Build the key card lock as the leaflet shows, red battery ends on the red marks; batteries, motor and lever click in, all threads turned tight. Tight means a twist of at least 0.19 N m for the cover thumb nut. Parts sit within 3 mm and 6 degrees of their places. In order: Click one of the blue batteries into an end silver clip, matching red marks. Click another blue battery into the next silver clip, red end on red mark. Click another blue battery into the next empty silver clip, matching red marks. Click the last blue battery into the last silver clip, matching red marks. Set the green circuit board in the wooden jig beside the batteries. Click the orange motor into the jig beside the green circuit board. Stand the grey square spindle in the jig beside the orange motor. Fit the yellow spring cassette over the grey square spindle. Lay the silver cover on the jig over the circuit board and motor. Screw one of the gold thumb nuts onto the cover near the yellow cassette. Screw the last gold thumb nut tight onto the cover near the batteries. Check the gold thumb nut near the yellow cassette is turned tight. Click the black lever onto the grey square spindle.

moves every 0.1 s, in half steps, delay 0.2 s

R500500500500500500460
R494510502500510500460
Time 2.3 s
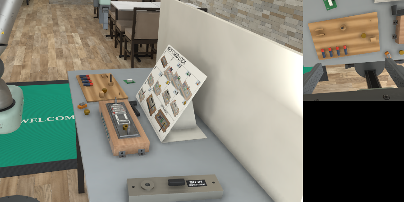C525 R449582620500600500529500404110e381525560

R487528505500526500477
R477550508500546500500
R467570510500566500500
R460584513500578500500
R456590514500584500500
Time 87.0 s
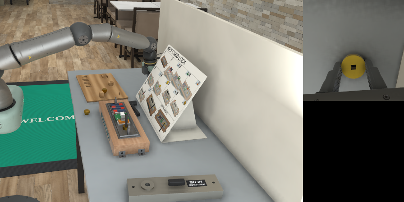C525 R509658632512599507547500412040e429579579

R392470467499468503500
R393472445497462503500
R417474418497460503500
R446472392499460504500
R474476377499462504500
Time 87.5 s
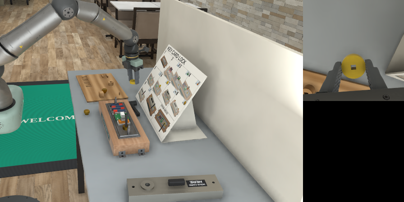C525 R483650620510599508572498431040e416550564

R492476373499464503500
R503478373499464503500
R508478371499466503500e486488414
R509478373501468502500
R509478373500468500500
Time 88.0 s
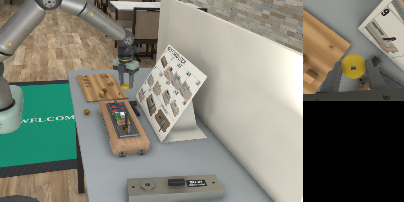C525 R481643585504599510592500460040e410541540

R509480373500466500500
R509478373501466502500
R509478373503468501500
R509478373502468499500
R509478373500466500500
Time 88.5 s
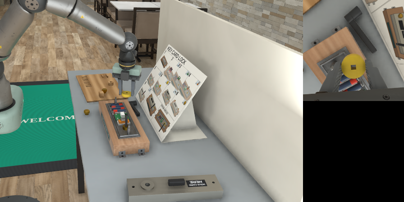C525 R483637550500599512600501491040e404540520

R508480376502466499500
R509482378502468499500
R508484382502470499500e496530442
R506496413502476499500
R503508444500486500500
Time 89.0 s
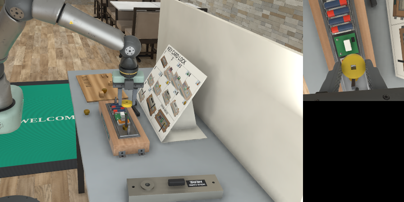C525 R486631515497599514598500522040e401546503

R502508476500494500500
R502506493500498500500
hold
hold
R500508500
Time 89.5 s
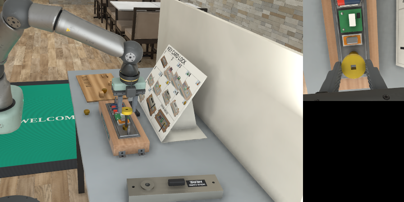C525 R486633507496599514596500529040e402549500

R498518501498500501500
R498520501
R500518500
R500524500
R500532500
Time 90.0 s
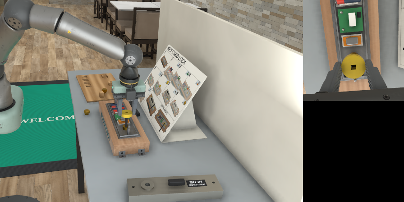C525 R486637507496599513596500529040e403550499

R500536500
R500536500
R500530500
R500522500
R500512500
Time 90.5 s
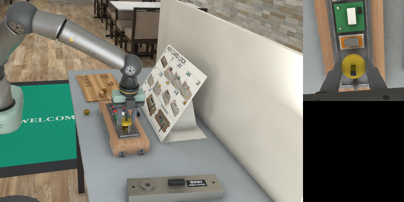C525 R486645507496599513596500529040e405552498

hold
hold
R500500500
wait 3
R500500500500500500510
R500500500500500500508
hold
hold
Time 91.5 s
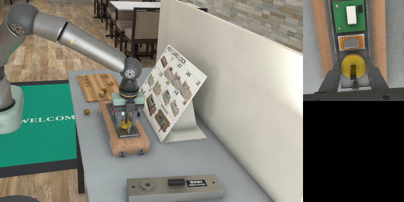C525 R486647507496599513596500529050e405553498

hold
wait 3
R500482500
R500464500
R500460500
R500468500
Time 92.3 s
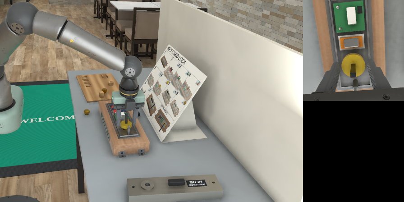C525 R486643507496599513596500529048e404552498

R500480500
hold
hold
hold
B500497500
B500488500
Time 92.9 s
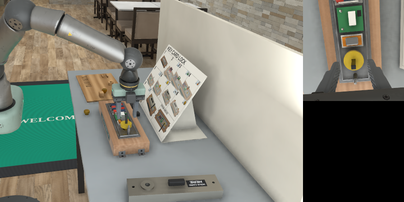C525 R486639507496599513596500529048e403550499

B500475500
B500462500
B500452500
B500445500
B500441500
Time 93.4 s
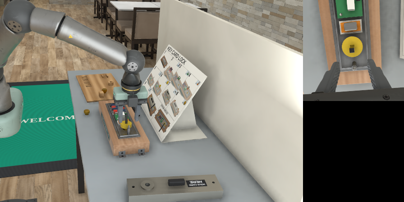C525 R489639498496599513596500529048e406550490

B500439500
B500440500
B500445500
B500453501
B500462501
